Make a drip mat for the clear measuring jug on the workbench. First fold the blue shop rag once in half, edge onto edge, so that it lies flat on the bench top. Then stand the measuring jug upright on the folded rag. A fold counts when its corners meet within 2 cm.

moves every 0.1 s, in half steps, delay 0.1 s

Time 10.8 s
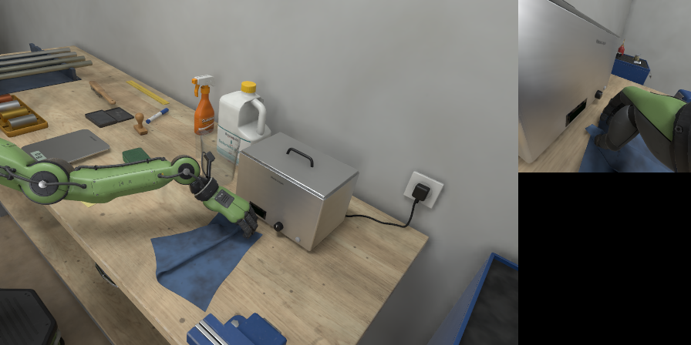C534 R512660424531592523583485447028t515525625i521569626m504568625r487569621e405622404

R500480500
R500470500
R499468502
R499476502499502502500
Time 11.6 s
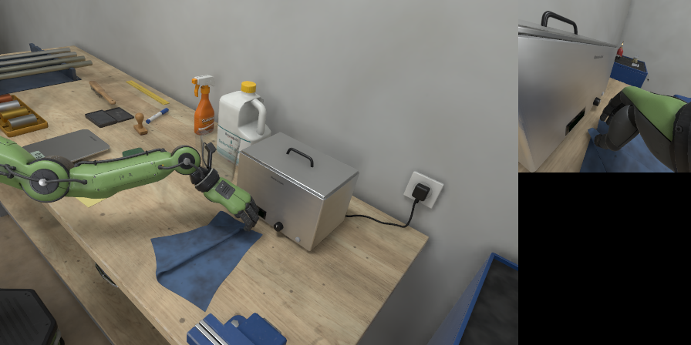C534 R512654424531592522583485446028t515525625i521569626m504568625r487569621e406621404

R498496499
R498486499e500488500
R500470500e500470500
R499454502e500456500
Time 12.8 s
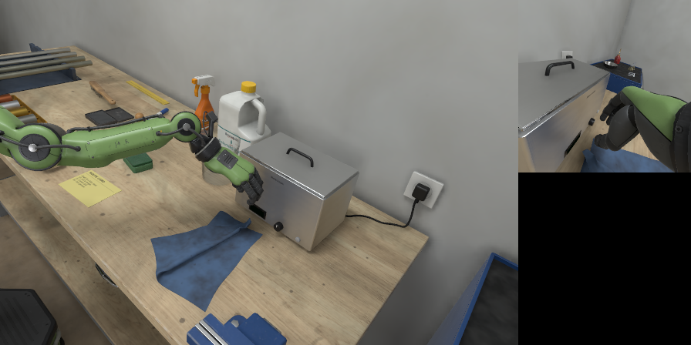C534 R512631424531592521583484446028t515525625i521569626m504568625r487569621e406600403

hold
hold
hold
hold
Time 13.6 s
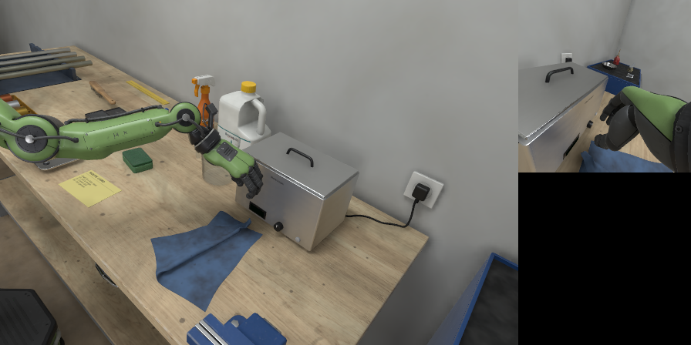C534 R510626424530593519583485446028t515525625i521569626m504568625r487569621e406596403

R420500471479510523500
R409530467475510525500
R408552469477510526500
R410564470478508524500
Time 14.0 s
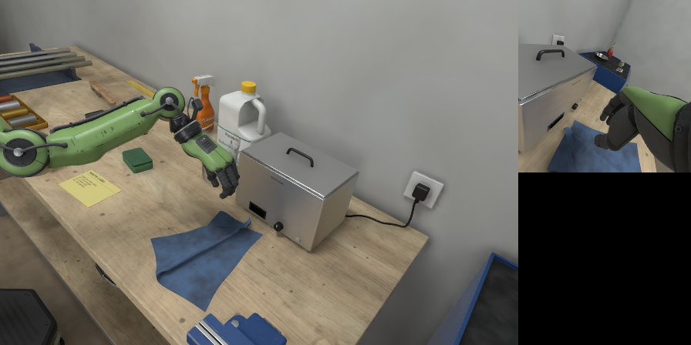C534 R494627417517599503581488443028t515525625i521569626m504568625r487569621e403601396

R412566469478508524500
R414568470480508524500
R416572471481508522500
R420580471483506523500
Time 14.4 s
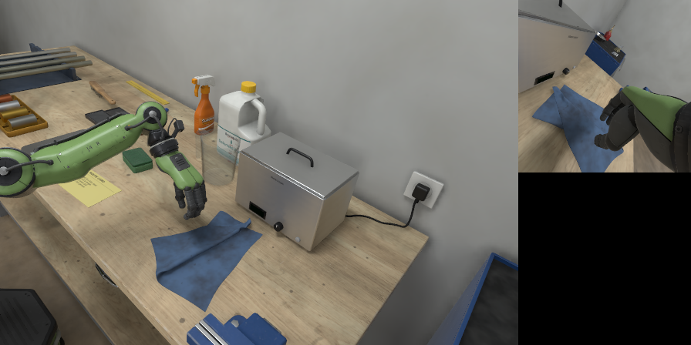C534 R475641411501599489579493439028t515525625i521569626m504568625r487569621e397609389

R428580473486504522500
R444568481491504518500
R462550486494502511500
R480528494497502505500
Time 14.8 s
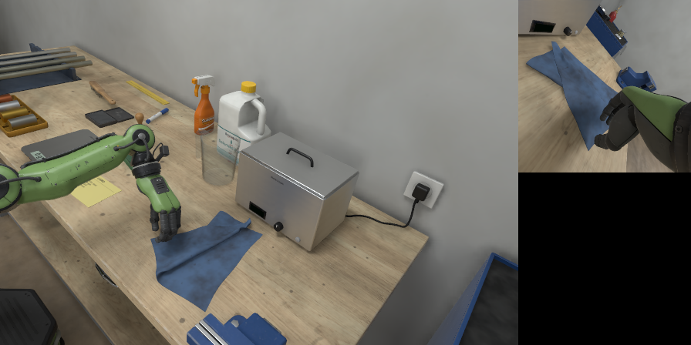C534 R462656405487597480578497437028t515525625i521569626m504568625r487569621e390615385

R492510498
hold
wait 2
R502512501501500498500
R503522499503498495500
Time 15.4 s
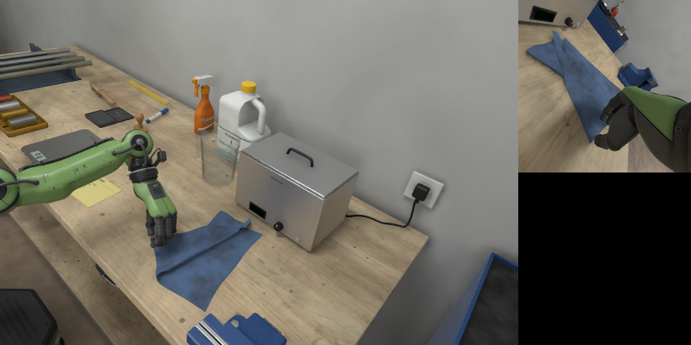C534 R460658405486597479578498437028t515525625i521569626m504568625r487569621e389617385

R502522501503498495500
R500512500
R499506502
hold
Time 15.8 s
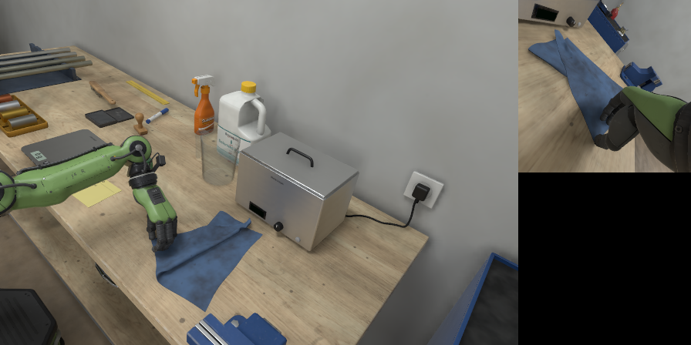C534 R460661405488598481578497438028t515525625i521569626m504568625r487569621e387618384

hold
Rt500499499
Rt500506500i500495500m500496500r500496500
R501504498t500506500i500494500m500495500
R504506497i500494500m500495500r500496500
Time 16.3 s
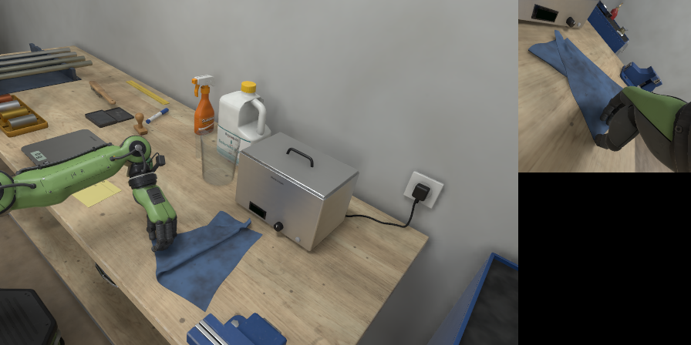C534 R460661405489598481578497437024t515528624i521568626m504566625r487567621e387618384

R504506497t500505500i500492499m500495500r500496500
R504506497t500504500i500493499m500495500r500496500
R504506497t500505500i500493499m500495500r500496500
R504506497t500505500i500494500m500495500r500496500
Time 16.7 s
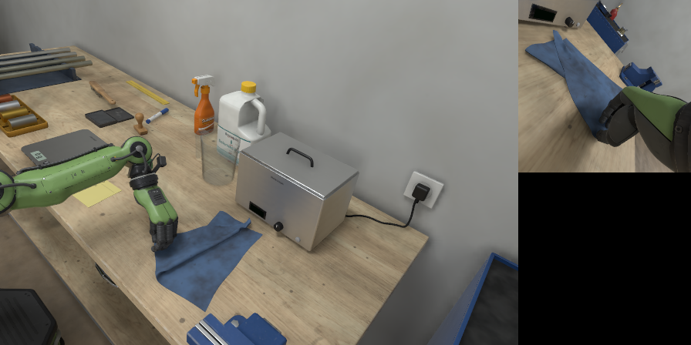C534 R461662404489598481578497437012t515534625i521562626m504559625r487562621e388617384

R504506497t500505500i500494500m500495500r500496500
R504506497t500505500i500494500m500495500r500496500
R504506497t500505500i500493500m500495500r500495500
Rt500506500i500493499m500495500r500495500
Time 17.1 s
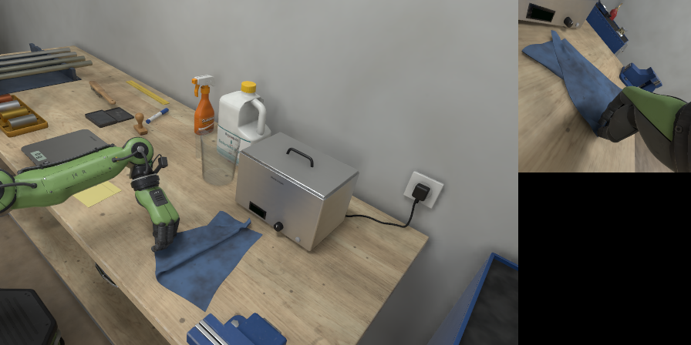C534 R462661403489598481578496437000t515540625i521556626m504553626r487557621e388617384

R501506498t500507499i500492498m500494499r500495500
Rt500506499i500495499m500498499r500493500
Rt501512496i500491497m500496498
R499506502501500503500t502519493i499488496m500494497
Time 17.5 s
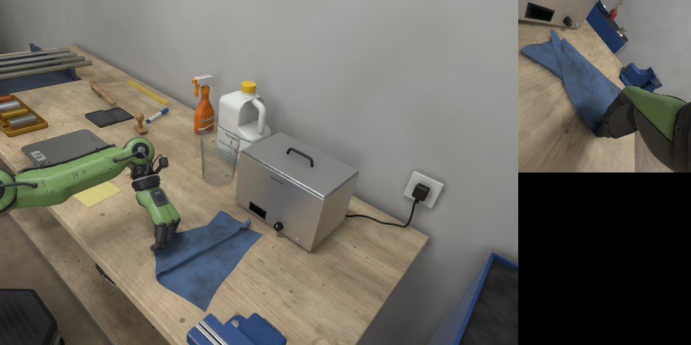C534 R463661403489597481578496437000t514539626i521552626m504552626r487549622e388617384

Rt503523491i498486495m501493496
hold
hold
hold
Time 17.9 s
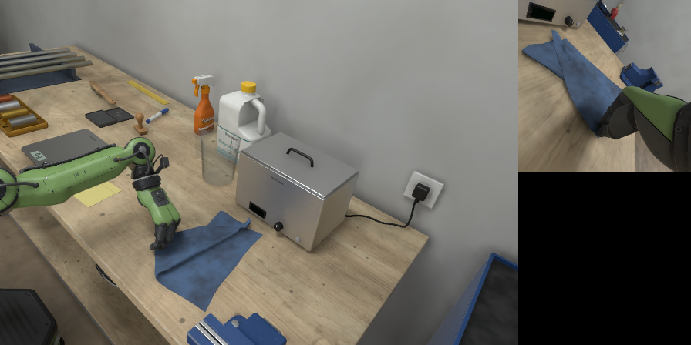C534 R463662403488597481578497437000t513540625i520551626m504551626r487547621e388617384

R505482491498506499500
R511462479496512498500
R522442467494516494500t503519493i500488496m500494497
R528438456495520493500t503514495i500491497m500496498
R537446445496520491500t502512496i500492497
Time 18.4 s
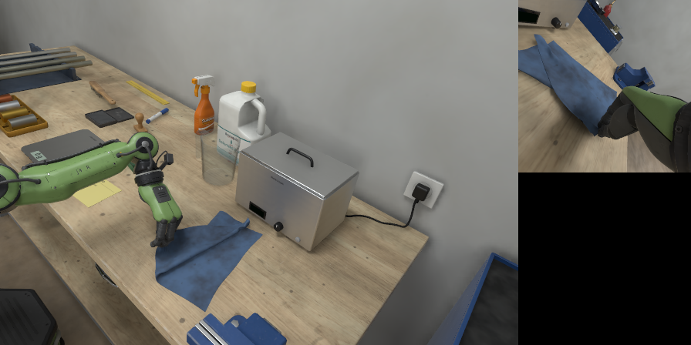C534 R465655400488597480573495432000t513540625i520551626m504551626r487547621e391614384

R543460437496520491500
R546480432499520490500
R548496428501518489500
R547514430502516488500t502514496
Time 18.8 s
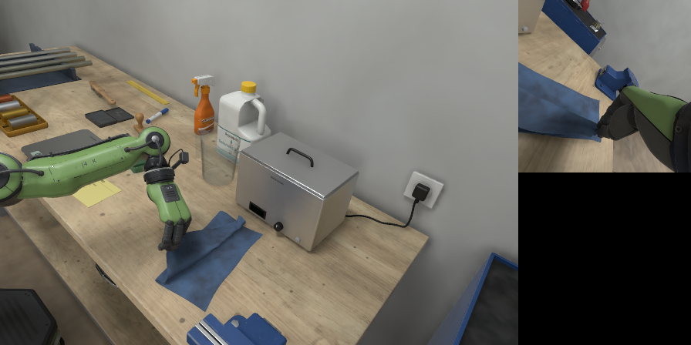C534 R474647387491597479562489422000t514539626i521550626m504550626r487547621e396606382

R543528432505514487500t502516495i499492497
R537544440509514487500t502518494i499491497m500496498
R529554450511512488500t503519493i499490496
R521552466510508490500t503521492i499489495m501495497
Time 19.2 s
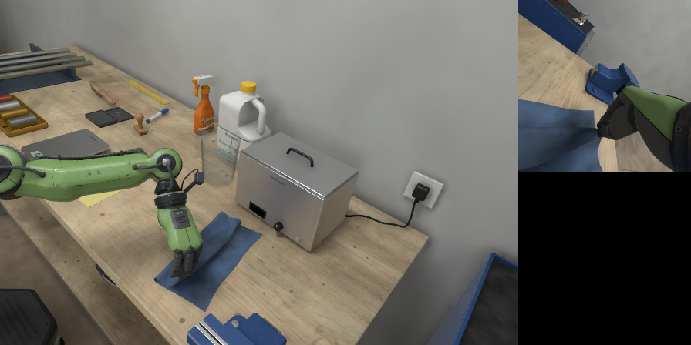C534 R483652373497599484552487416000t514539626i521550626m504550626r487547621e399602382

R513542480507504490500t503522492i498487495m501496498
R506524489
Rt502514495i498489496m500499500
R500500500500500500500t503510497i499492497m499500500
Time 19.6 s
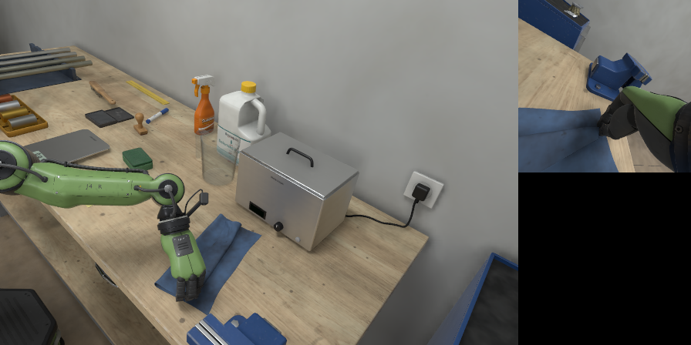C534 R486661368503599489548489413000t513542625i521552626m504547624r487547621e400602384

hold
hold
hold
Rt503506498i500497499m500504501r500504501
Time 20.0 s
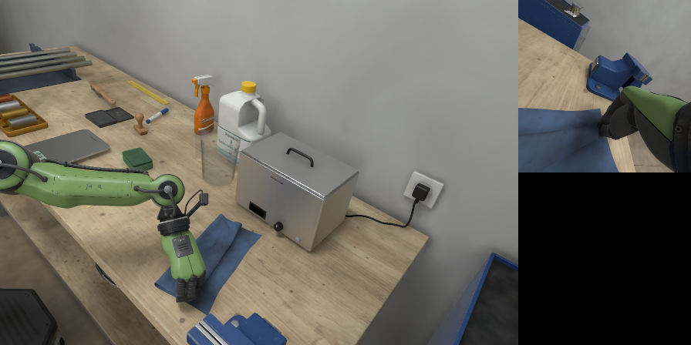C534 R487661368503599490548490413000t513541625i521551626m503547624r487547621e400602385

Rt502496499i500506500m500512502r500511501
Rt502489499i500513500m500514501r500515500
Rt502488499i500514500m501514500r501510499
Rt501491500i500509499r500508500
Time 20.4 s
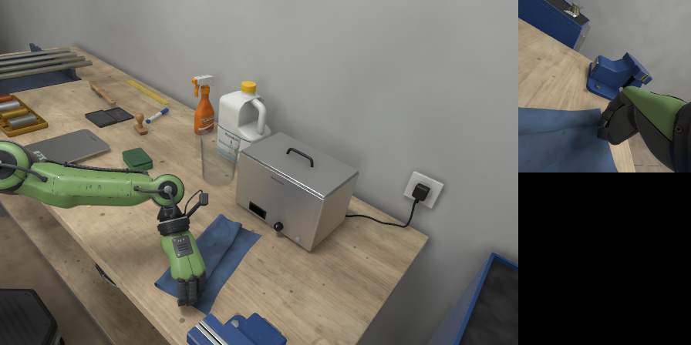C534 R486661368503599490548490413010t515534624i521560626m503560625r487560622e400602385

Rt500496500m500503500
Rr500503500
hold
Ri500499500
R500496500
R500484500498498504500
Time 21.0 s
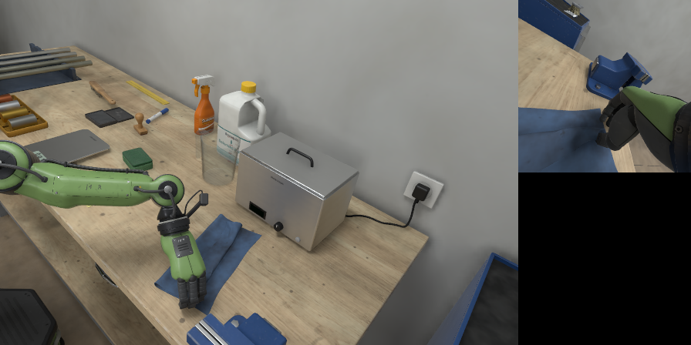C534 R486661368503599490548490413022t515529624i521565625m504565625r488565622e400602385

R502470501494494506500
R502464501493492508500
R499466502495492509500
R499478502
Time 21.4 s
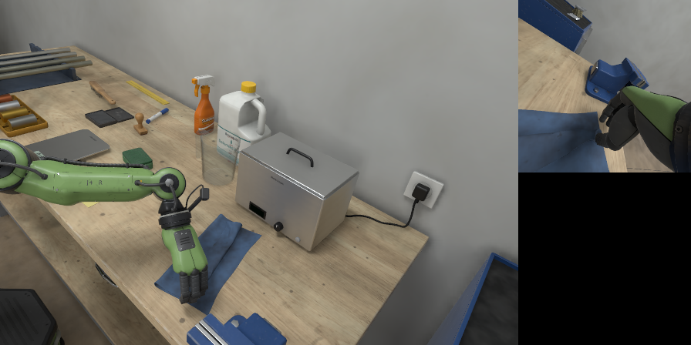C534 R487656368500599487551489415021t515528624i521564625m504565625r488565622e400601384

R500492500499498502500
hold
R500500500
R498498504t500503500i500497500m500496500r500496500
R487500516496498503500t500504500m500495500r500495500
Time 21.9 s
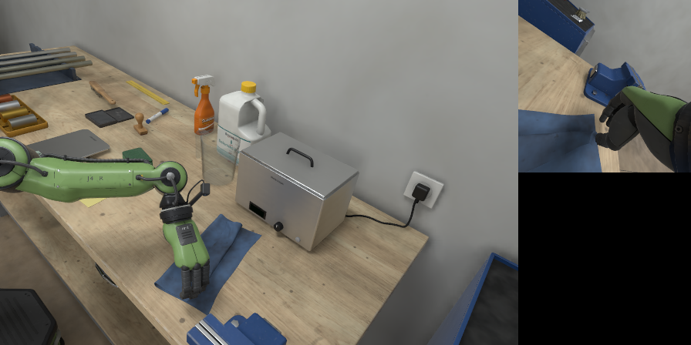C534 R487653368497599485553489416021t515528624i521564625m504565625r488565622e401600384

R474500531495496504500t500504500i500496500m500495500r500495500
R464502542493496505500t500504500i500496500m500495500r500495500
R460504544494494506500t500503500i500496500m500495500r500495500
R465518540495492504500t500503500i500496500m500495500r500495500
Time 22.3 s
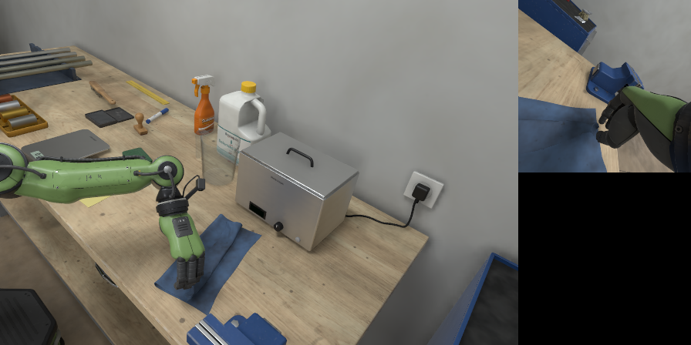C534 R482653373495598482555488418011t515533624i521560625m504559625r488559622e399603382

R475530530499492502500t500504500i500496500m500495500r500495500
R488538514500492500500i500496500m500495500r500495500
R500534500501492498500t500504500i500496500
R515520485501494494500t500504500i500496500
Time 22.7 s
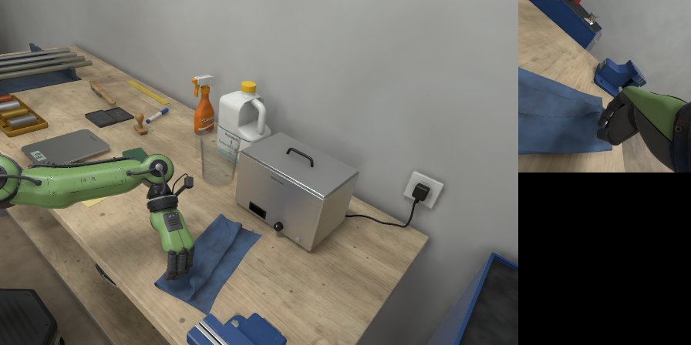C534 R477658379495598480560487421001t515537624i521555625m504552626r488553622e395608381

R528508474501496489500t500504500i500497500
R534500466500496487500t500502500i500499500m500499500r500498500
R535498464500494487500t500505498i499497499m501497499r500496500
R533498463500492487500t501511496i499493497m501495498
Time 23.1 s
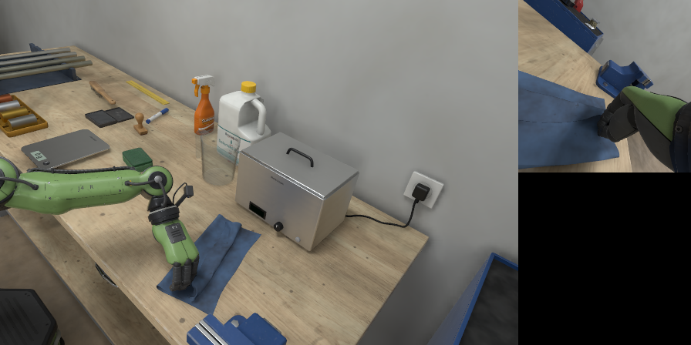C534 R481661376500598481562485423000t515540624i521552626m504550625r488551622e395607379

R533498463500492487500t502517494i499490496m501494498
R533498463502492488500t502516494i499490496m500495498
R532500465502492488500
R532500465503490486500m500495497
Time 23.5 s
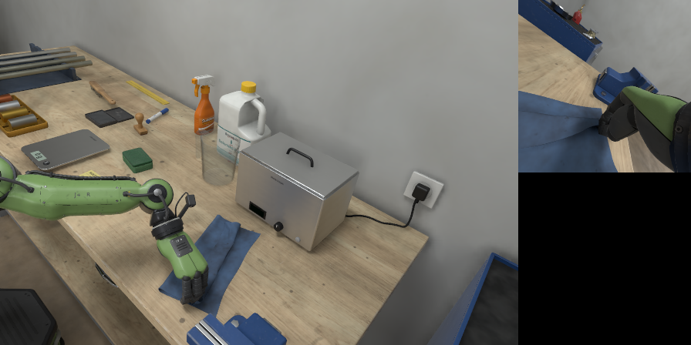C534 R489661367511598482565479427000t515543624i521552625m504548625r488547622e395605377

R530496466502490488500
R519482478499496493500i500489496
R507466495496500500500
R496458507491504504500
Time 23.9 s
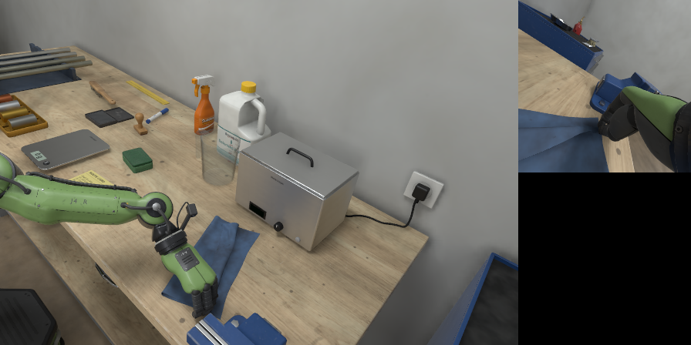C534 R495660361520597484567475430000t515544624i521551625m504547625r488547622e397603376

R489460512491504504500t502515494i498490496
R491476509
hold
hold
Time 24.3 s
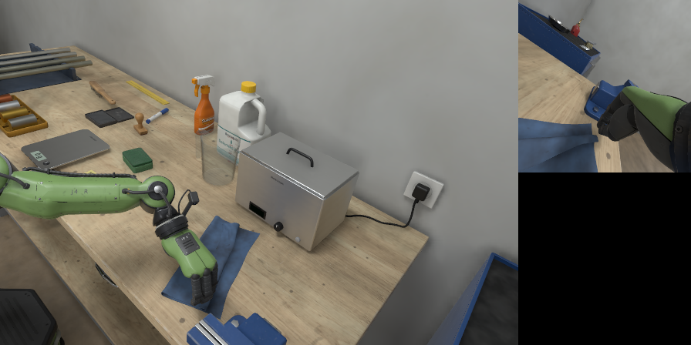C534 R494652362517596479566472430000t515544624i521551626m504547625r488547622e397602374

R499500502t502511496i499491497m501499499r500504500
Rt502508497i499493497m501500499
Rt501501500i500497499m500502500
Rt500501499i500498499
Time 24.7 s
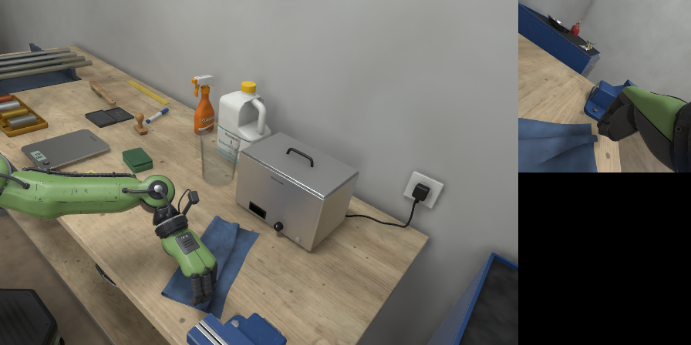C534 R494652362517596478566472430000t515543624i521551626m504549625r488550622e397602374

hold
R503494511501498503500m500499500
R507482533500492504500
R510468558499486506500
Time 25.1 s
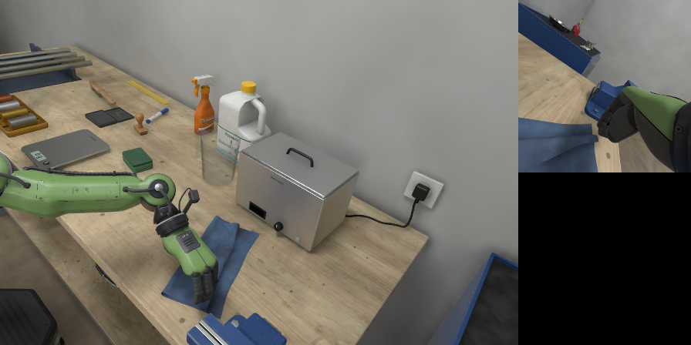C534 R494652364516596479567473431000t514542624i521551626m504550625r488551622e397601375

R510458578499480506500
R510452592501478507500
R508450595500476509500
R505450596500474509500i500497499
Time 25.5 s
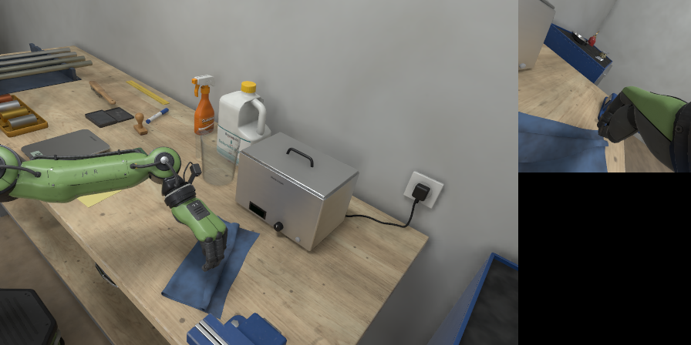C534 R496643380514597481577477441000t514542624i521551626m504549625r488551622e399601379

R503448595501474507500
R501448596501474507500
R497450594501474507500
R494452595502474508500
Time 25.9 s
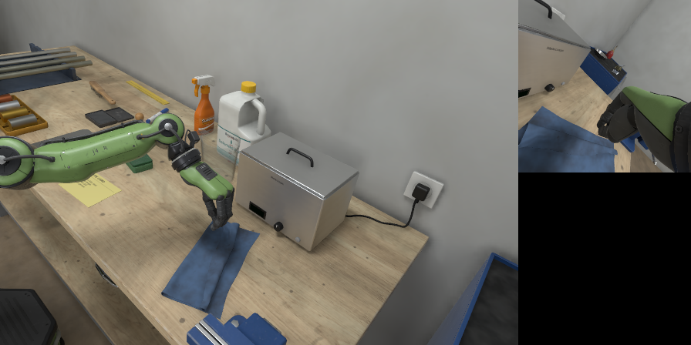C534 R497634397513598483587481454000t514542624i522551626m504549625r488551622e401601387

R492456595502474508500
R492464587501476507500t501503499
R493476567502482505500
R496486541501488503500
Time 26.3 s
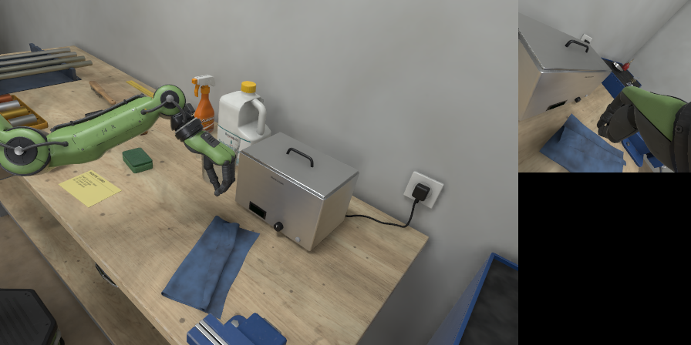C534 R495624418510598486595486473000t515542624i522551626m504549625r488551622e403600397

R499494520
hold
R500500500
hold
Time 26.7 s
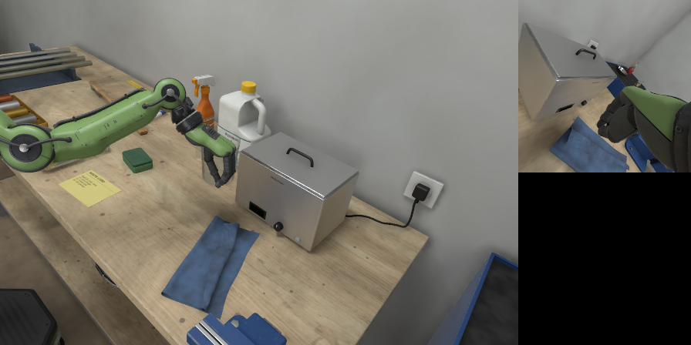C534 R495623422510599487596487476000t515542624i522551626m504549625r488551622e404600400

R500504500
R500512500e500512500
R500528500e502528501
R500542500e500542500
R500552500e500546500
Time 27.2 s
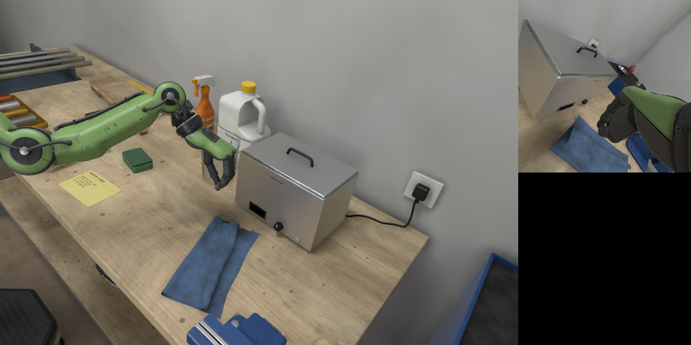C534 R495626422510599487596487476000t515542624i522551626m504549625r488551622e403602400

R500552500e498546499
R500546500e500544500
R499544502e500544500
R499542502e500544500
